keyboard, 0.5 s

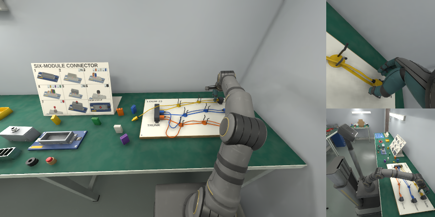R 338 422 580, 13 99 -4, 26 1 97, 45, tips 13 11 105, 18 68 106, 3 69 105. Base. Camera 475, 0 66 75, 100 0 0

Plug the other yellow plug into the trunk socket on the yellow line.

> a97 r41 s25 i2 q13 j19 z7 thumb 1 2 0 index 0 -1 0 B 0 0 0.1
